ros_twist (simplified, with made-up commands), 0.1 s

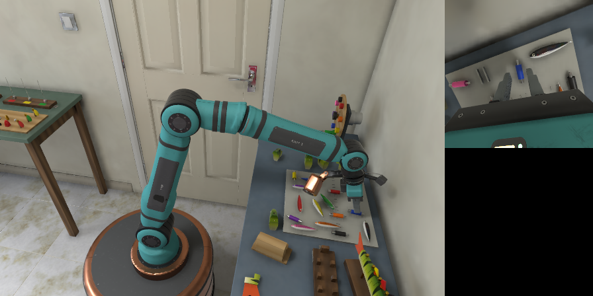R 823 91 51, 32 -3 -95, -9 -100 0, 32. Base. Camera 518 -733 875, -18 77 -61, 97 22 0

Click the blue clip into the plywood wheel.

twist: {linear: {x: 0.000, y: 0.000, z: 0.000}, angular: {x: 0.00, y: 0.01, z: 0.03}}
gripper: {position: 0.032}
cmd_vel: {linear: {x: 0.000, y: 0.000}, angular: {z: 0.00}}
